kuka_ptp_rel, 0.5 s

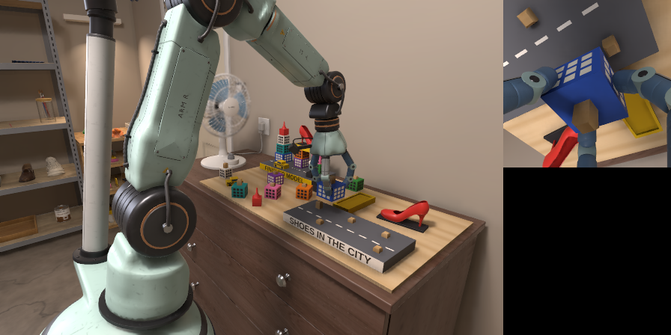R joints 2 3 110 -5 52 -27, 419 -33 993, 9 -8 -99, 88 48 4, 53, tips 0 -36 146, 27 16 145, -32 18 146. Torso joints 199. Base. Camera -187 -481 1275, 58 76 -30, 79 -61 -1

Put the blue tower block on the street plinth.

PTP_REL {A1 -4.40, A2 0.98, A3 2.04, A4 -1.79, A5 -2.04, A6 4.24}
GRIP(38.1)
SET_index({index_x 1.5, index_y -0.7, index_z 0.0})
SET_middle({middle_x -0.6, middle_y -0.8, middle_z -1.0})
